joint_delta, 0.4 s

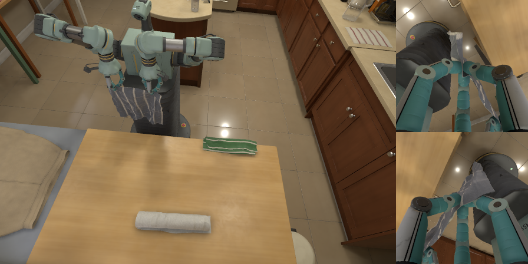R joints 136 26 -98 106 -88 112 41, 384 -87 1123, 8 0 -100, -100 0 -8, 0, tips 0 -10 144, 5 4 143, -6 5 143. L joints 134 27 -94 106 -91 115 41, 384 90 1122, 9 0 -100, 100 0 9, 1, tips 0 10 144, 7 -2 143, -8 -1 144. Torso joints 258. Base. Camera 1109 313 1848, -58 1 -82, -8 99 7

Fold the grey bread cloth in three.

R417516498599470417610515t500518489i478487482m522487482 L413518501597472420606516t500482488i475513481m525511480 B500500500
